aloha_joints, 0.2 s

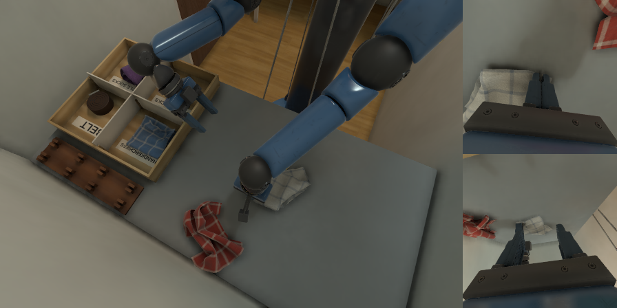R joints 20 0 93 40 -107 -104, 411 -192 142, -2 67 -75, -100 -3 0, 60. L joints -24 26 45 0 -70 -154, 515 18 15, 0 0 -100, 2 -100 0, 6. Torso joints 786. Base. Camera 664 68 731, -30 -22 -93, -50 86 -4
[-0.424, 0.451, 0.778, 0.003, -1.230, -2.696, 0.06, 0.356, 0.004, 1.625, 0.702, -1.867, -1.823, 0.63, 0.786, 0.000, 0.000, 0.000]

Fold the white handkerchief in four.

[-0.432, 0.423, 0.868, -0.008, -1.300, -2.686, 0.01, 0.356, 0.004, 1.627, 0.702, -1.868, -1.823, 0.63, 0.786, 0.000, 0.000, 0.000]
